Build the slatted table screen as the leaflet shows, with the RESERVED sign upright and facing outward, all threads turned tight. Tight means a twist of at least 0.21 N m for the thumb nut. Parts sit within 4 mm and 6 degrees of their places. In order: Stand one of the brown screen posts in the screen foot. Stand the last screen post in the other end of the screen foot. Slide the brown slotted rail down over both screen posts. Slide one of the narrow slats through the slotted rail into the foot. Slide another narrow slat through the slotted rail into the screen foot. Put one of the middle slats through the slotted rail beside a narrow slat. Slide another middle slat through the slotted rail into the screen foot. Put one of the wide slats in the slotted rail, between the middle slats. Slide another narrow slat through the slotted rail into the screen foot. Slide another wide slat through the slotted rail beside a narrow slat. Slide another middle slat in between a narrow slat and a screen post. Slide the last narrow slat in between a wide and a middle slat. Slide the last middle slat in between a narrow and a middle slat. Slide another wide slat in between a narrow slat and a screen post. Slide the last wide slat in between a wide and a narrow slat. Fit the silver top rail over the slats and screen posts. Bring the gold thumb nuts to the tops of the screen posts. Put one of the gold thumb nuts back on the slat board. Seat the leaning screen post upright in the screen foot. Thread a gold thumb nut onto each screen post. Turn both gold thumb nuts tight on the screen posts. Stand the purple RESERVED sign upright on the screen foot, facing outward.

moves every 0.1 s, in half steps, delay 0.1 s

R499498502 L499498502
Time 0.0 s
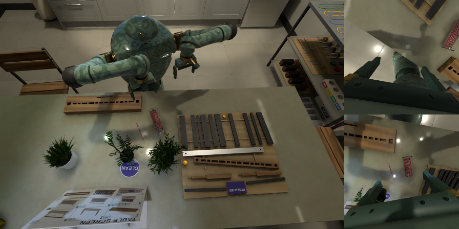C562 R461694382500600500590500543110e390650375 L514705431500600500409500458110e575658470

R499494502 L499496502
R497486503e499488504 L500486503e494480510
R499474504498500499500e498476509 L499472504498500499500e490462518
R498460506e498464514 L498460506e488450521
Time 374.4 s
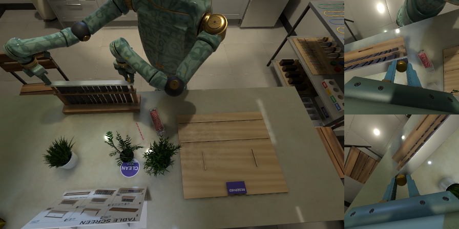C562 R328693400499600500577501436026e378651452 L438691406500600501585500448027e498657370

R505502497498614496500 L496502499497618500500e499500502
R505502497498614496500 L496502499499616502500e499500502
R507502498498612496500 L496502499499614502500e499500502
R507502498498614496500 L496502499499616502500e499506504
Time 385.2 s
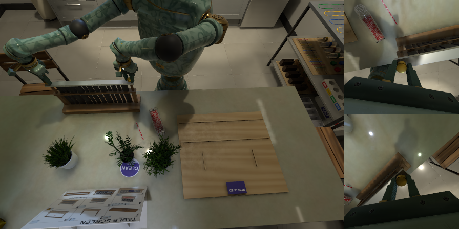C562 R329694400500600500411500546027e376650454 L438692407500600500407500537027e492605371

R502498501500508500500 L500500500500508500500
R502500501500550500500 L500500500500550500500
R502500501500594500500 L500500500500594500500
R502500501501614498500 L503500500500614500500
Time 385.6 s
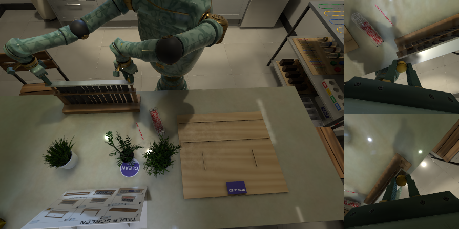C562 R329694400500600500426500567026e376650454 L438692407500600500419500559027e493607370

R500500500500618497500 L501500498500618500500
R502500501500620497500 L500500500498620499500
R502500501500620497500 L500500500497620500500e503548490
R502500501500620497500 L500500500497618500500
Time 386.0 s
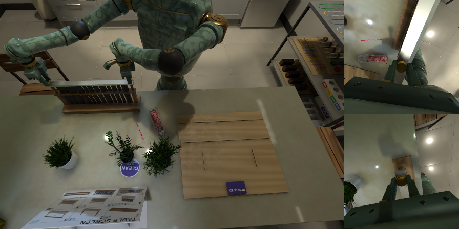C562 R329694400500600500504500600026e376651454 L438692407500600501494499600027e495616366

R502500501501622496500 L500500500499620502500
R502500501501620496500 L500500500497622500500
R502500501503620497500 L500500500498620499500
R503500503503620497500 L500500500500618500500e505546497
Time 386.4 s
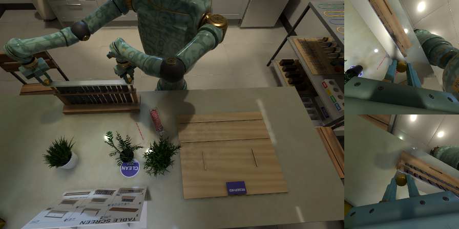C562 R328694400500600499580501560026e377651453 L438692406500600500574500568027e496626364

R503500503501620496500e500498500 L502500501500618500500
R504500501501618496500 L502500501500618500500
R503500503500620494500 L502500501500620500500
R504500501498620496500 L502500501500620500500
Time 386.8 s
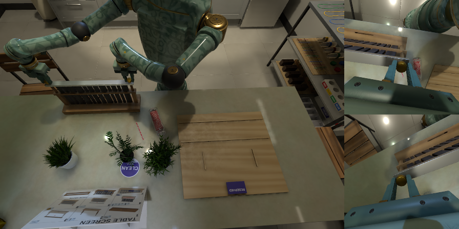C562 R328694400499600501597501476026e377652452 L438692406500600500599500486027e497635364

R506500500498620496500 L502500501498620499500e501544508
R504500498498620496500 L500500500498622499500
R504500498498620496500 L499500502498620499500
R504500498498620496500 L499500502499618502500
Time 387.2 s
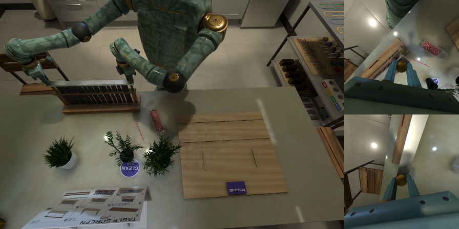C562 R328694401499600501552501415026e378652451 L438692406500600501560500420027e498644365

R505500497498620496500 L497500500499620502500e501542514
R505500497497620497500 L497500500500622500500
R505500497497618497500 L497500500500618500500e500542518
R504500498497622497500 L499500502500620500500
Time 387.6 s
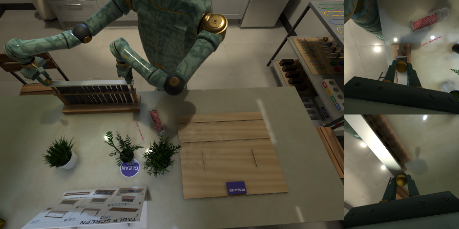C562 R328694401499600501457501410026e380652449 L438692406501600500466500406027e498651368

R504500498497612497500 L499500502500612500500
R504500498498570499500 L499500502500572500500
R504500498498526499500
hold
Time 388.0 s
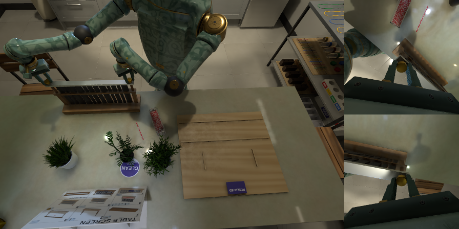C562 R328694401500600501411500454026e381653447 L438692406500600500416500445027e498658371

L499500502500500500500
R503500497
hold
hold
R504500498500498500512 L499500502500498500511
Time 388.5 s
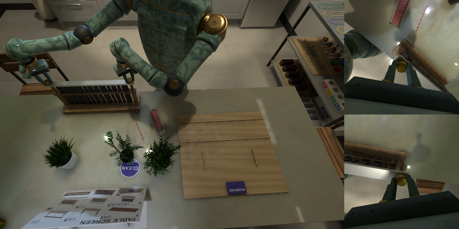C562 R328694401500600501411500455026e381653447 L438692406500600500416500446027e498658371

hold
hold
hold
R499496502497492500500 L502500501500492500500
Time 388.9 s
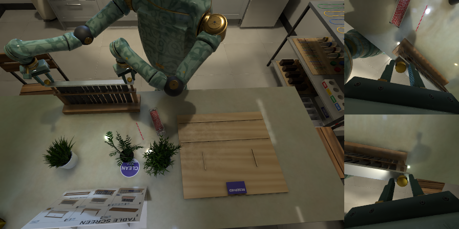C562 R329694400500600501411500455038e382653447 L438692406500600500416500445038e498658371

R499498502499450502500 L502500501502452501500e501492496
R500498500500406503500 L500498500502406501500
R503498500502384501500 L502498501499384502500
R502498501500380500500 L502498501500380500500e499462483
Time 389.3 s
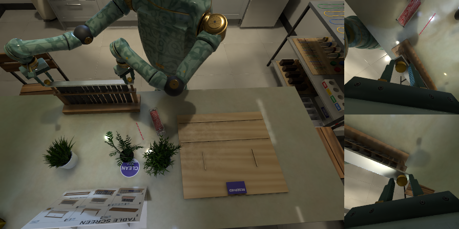C562 R329694400500600500432500427038e381653448 L438692406500600500440500420038e498655370

R500500503500378500500 L502498501502378501500
R500500500499380502500 L500500500502380501500
R500498500499380502500 L500500500500380500500
R502498501500380503500 L502498501500380500500e496464492
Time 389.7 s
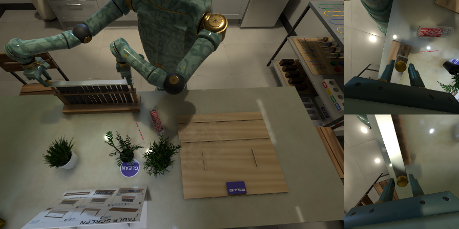C562 R329694400500600500514500401038e379653450 L438692406500600500524500403038e498647366

R502498501500380503500 L502498501500382500500
R502500501500380503500 L502498501500380500500
R500498500500380500500 L500498500500380500500
R500500500502380501500 L500498500500380500500
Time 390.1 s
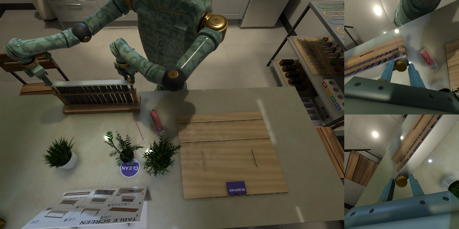C562 R329694400500600500585500448038e378653451 L438692406500600500590500457038e497638364

R500498500500382503500 L500498500499382502500e496464499
R502498501499380502500 L502498501500380503500
R502498501499378502500 L502498501502380501500
R502498501500380503500 L502498501500380500500
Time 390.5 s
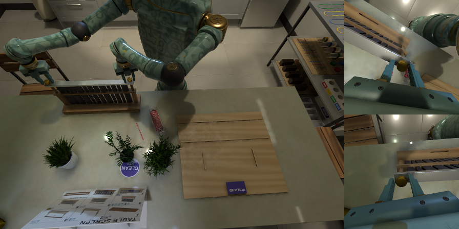C562 R329694400500600500594500534038e377652452 L438692406500600500590501544038e496630364

R500500500500380503500 L502500501500380500500
R499500502499382502500 L502498501502382501500
R500498500499380502500 L500498500502380501500
R502498501500380503500 L500498500500382500500
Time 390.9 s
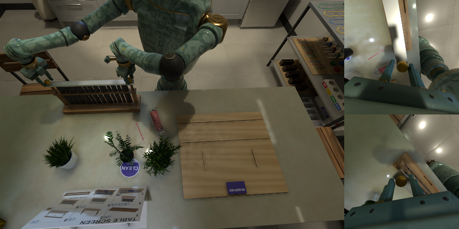C562 R329694400500600500533500594038e376651453 L438692406500600500523500597038e495620365

R502498501500382503500 L502498501500382500500
R502498501500380503500 L502498501502380501500
R500498500499380502500 L502498501502380501500
R500500500499388502500 L502498501500390500500e496464515
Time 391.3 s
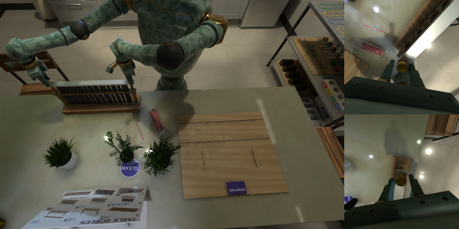C562 R329694400500600500448500585038e376651454 L438692406500600500439500579038e493611368

R500498500499430502500 L500498500500432500500
R502498501500474500462 L500500500500474500463
hold
hold
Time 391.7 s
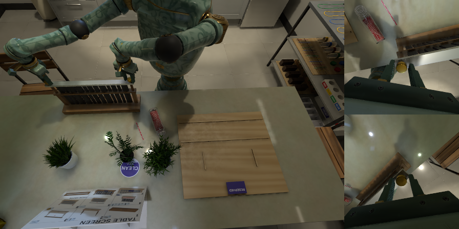C562 R329694400500600500411500547037e376650454 L438692406500600500407500537032e492606371

hold
R500498500500508500500 L502498501500508500500
R500500500500550500500 L502500501500550500500
R500500500500594500500 L502500501500594500500
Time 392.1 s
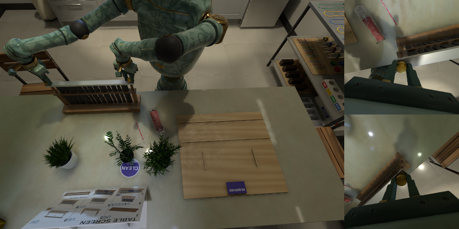C562 R329694400500600500413500549026e376650454 L438692406500600500408500539027e492606370

R502500501500616500500 L502500501500616500500
R502500501500620497500 L500500500500620500500
R502500501500620497500 L500500500498618499500
R502500501500620497500e499498502 L503500500498620499500
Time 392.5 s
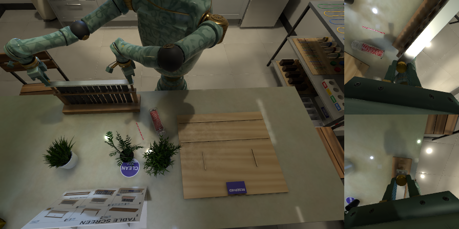C562 R329694400500600500471500596026e376651454 L438692406499600500461500592027e494614367

R502500501501620498500 L501500498498620499500
R502500501500620497500 L500500500498620499500e502546494
R502500501500618497500 L500500500498618499500
R502500501501620496500 L500500500500618500500
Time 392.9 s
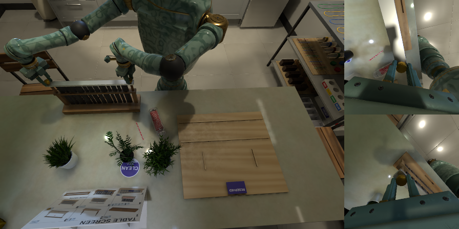C562 R329694400499600500556501583026e376651454 L438692406500600500547500588027e496624364

R502500501501622496500 L500500500500620500500
R503500503501620496500 L502500501499620502500
R503500503501620496500 L502500501499620502500e504546501
R504500501501620496500 L502500501500620500500
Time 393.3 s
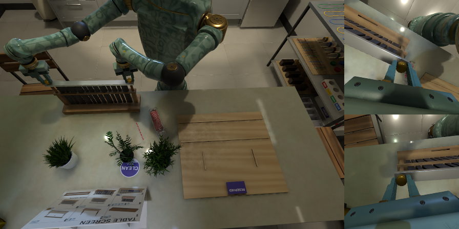C562 R328694400499600500600501509026e377652453 L438692406500600500598500519027e497632364

R504500501500620494500 L500500500498620499500
R506500500498620496500 L500500500498620499500
R506500500498620496500 L499500502498622499500e501542511
R507500498498620496500 L499500502498620499500
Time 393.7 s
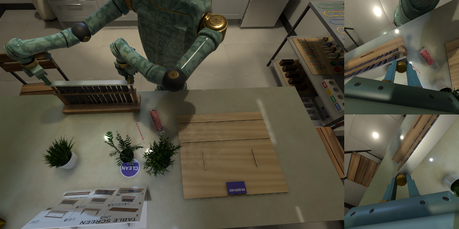C562 R328694401499600500570501428026e378652451 L438692406500600500577500436027e498641364

R505500497498620496500 L497500500499620502500
R505500497498618496500 L497500500499618502500e498542514
R505500497498620496500 L496500502500620500500
R505500497497620497500 L496500502500620500500
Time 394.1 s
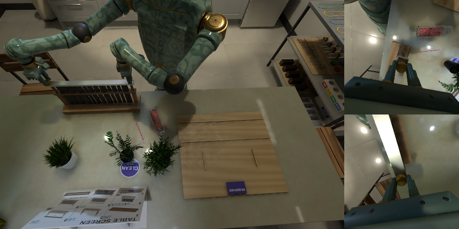C562 R328694401499600501488501401026e379652450 L438692406501600500499500400027e498649367

R505500497497620497500 L496500502502620501500e502544520
R505500497497610497500 L497500500502610501500
R505500497497570497500 L497500503502570501500
R504500498498526499500 L497500503500526500500
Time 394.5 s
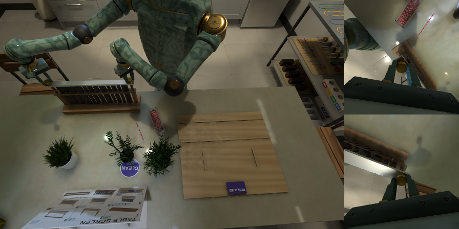C562 R328694401500600501417501444026e381653447 L438692406500600500423500436027e498657370

hold
hold
R504500498500498500512 L499500502502500501511
hold
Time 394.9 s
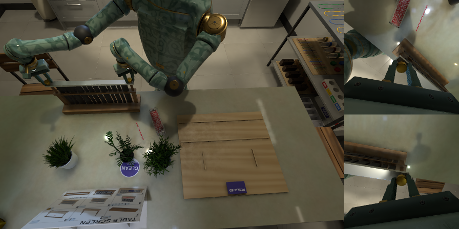C562 R328694401500600501411500455026e381653447 L438692406500600499416500446027e498658371

hold
hold
R500496500497492500500e494500508 L500498503500490500500
R500498500499452502500 L502498501500450500500
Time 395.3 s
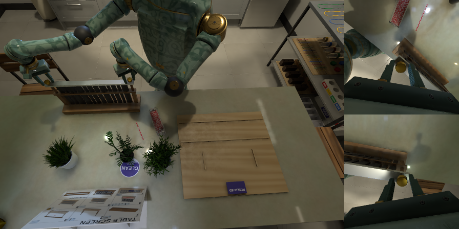C562 R329694400500600501411500454038e382653447 L438692406500600500416500445038e498659371

R502498501499406502500 L500500500500406500500e499472486
R502498501500384500500 L500500500500384500500
R499498502502380501500 L502498501500380500500
R500498500500380503500 L502498501500380500500e500462484
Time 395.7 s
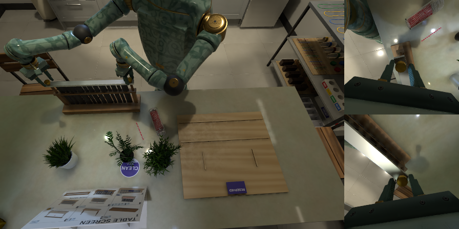C562 R329694400500600500460500409038e380653449 L438692406500600500470500405038e498653369

R502500501499380502500 L500498500500380503500
R502500501499380502500 L500498500500380503500
R500498500500380503500 L502498501502382501500
R500498500500380503500 L502498501500382500500e498464493
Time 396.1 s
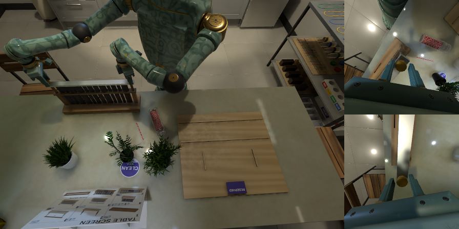C562 R329694400500600500546500411038e379653451 L438692406500600500555500416038e498645366

R502498501502380501500 L502498501500380500500
R500500503502380501500 L502498501500380500500
R502500501499382502500 L500500500502382501500
R500498500499380502500 L500500500502382501500
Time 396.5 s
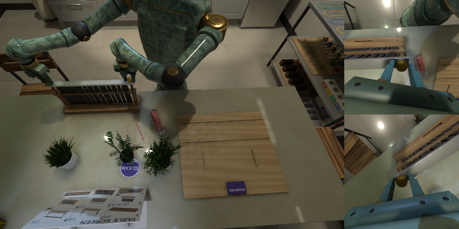C562 R329694400500600500598500479038e378652452 L438692406500600500599500489038e497636364

R502498501500380503500 L502498501500380500500
R502498501500380503500 L502498501500380500500e497464500
R502500501500380503500 L500498500502380501500
R500500500499382502500 L500498500502382501500
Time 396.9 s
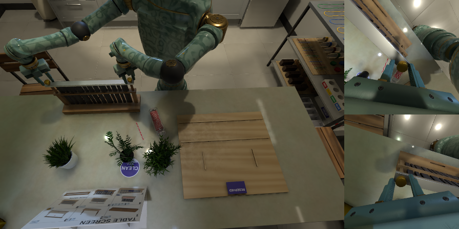C562 R329694400500600500578500563038e377651453 L438693407500600500571500571038e496627364

R500498500500382503500 L502498501500382500500
R500498500500382503500 L502498501500382500500
R500498500500380503500 L502498501500380500500
R502498501499378502500 L503498500502380501500
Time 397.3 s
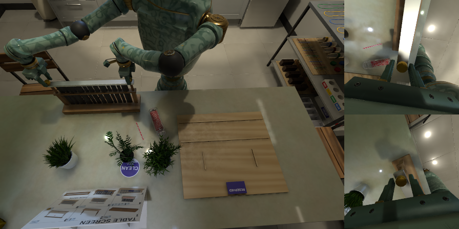C562 R329694400500600500501500600038e376651454 L438692406500600499491501600038e495619366

R502498501499380502500 L503498500502380501500
R500498500500380503500 L502500501500380500500
R500498500500388503500 L500500500500388500500
R500498500500430500500 L500498500502430501500
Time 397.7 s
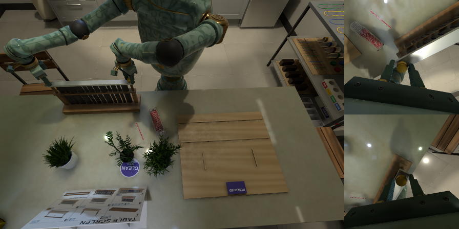C562 R329694400500600500423500564038e376650454 L438693406500600499417500555038e493609369

R502500501500474500462 L502498501500474500463
hold
L500498500500502500500
hold
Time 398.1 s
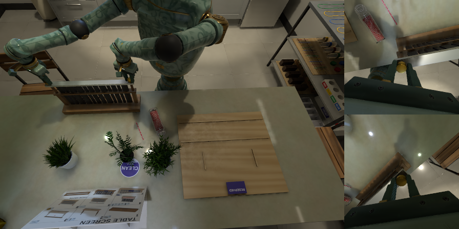C562 R329694400500600500411500546027e376650454 L438692406500600500407500536027e492605371

R500500500500508500500 L500498500500510500500
R500500500500550500500 L502498501500550500500
R502500501501594498500 L502500501500594500500
R502500501501616498500 L502500501500614500500
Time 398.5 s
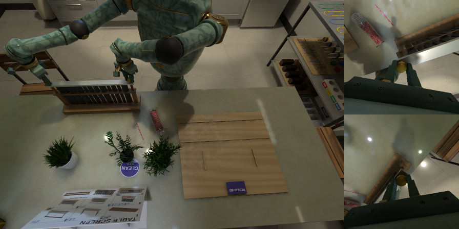C562 R329694400500600500426500567026e376650454 L438692406500600500419500559027e493607370

R502500501501618498500 L500500500500618500500
R502500501500620497500 L500500500498620499500e509548484
R502500501500620497500 L500500500498620499500
R502500501501622498500 L501500498498620499500
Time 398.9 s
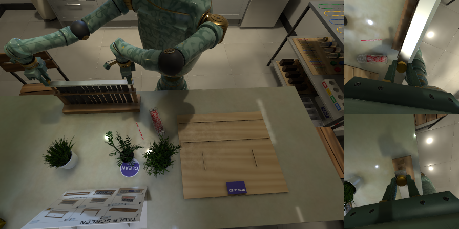C562 R329694400500600500504500600026e376651454 L438692407500600500493500600027e495617366

R502500501501620498500e500496500 L501500498498620499500
R502500501500618497500 L502500501498618499500
R500500503501620496500 L500500503499618502500
R502500501501620496500 L500500500500620500500e505546497
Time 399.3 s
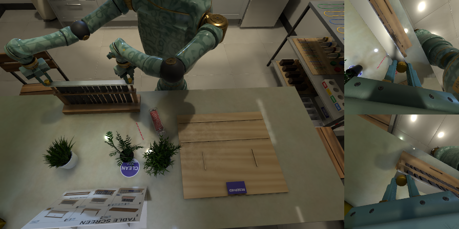C562 R328694400499600500580501560026e376651454 L438692406500600500573500568027e496626364

R504500501501620496500 L501500498500622500500
R504500501501620496500 L502500501500620500500
R503500503500620494500 L500500503498620499500
R504500501498620496500 L500500503498620499500e502544507
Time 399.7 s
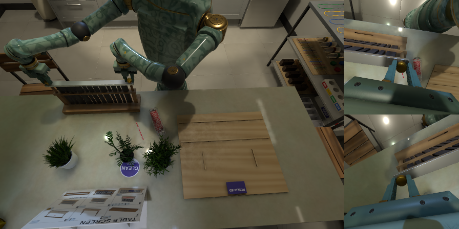C562 R328694400499600500597501475026e377652452 L438692406500600500599500486027e497635364

R504500501498620496500 L500500500498618499500
R506500500498620496500 L498500499500620500500
R506500500498620496500 L498500499500620500500
R506500500498622496500 L497500497499622502500e501544511
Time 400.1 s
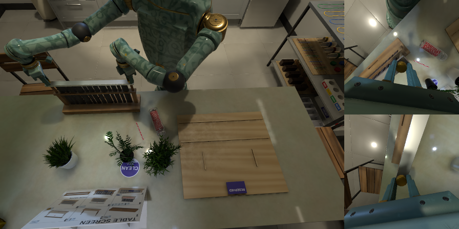C562 R328694400498600501543501410026e378652451 L438692407501600501552500415027e498643365

R504500501497622495500 L497500497499622502500
R504500501498622496500 L498500499499622502500
R502500501500622497500 L500500500499620502500e503542518
R500500503501624498500 L501500498500622500500
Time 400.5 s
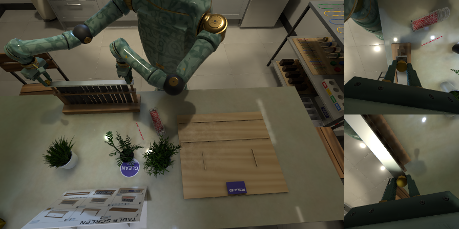C562 R329694400500600500458500409027e380653449 L438692407500600500467500406027e498651368

R499500504501614498500 L501502498498614499500
R499500504501574498500 L501502498498574499500
hold
L498502499499506502500
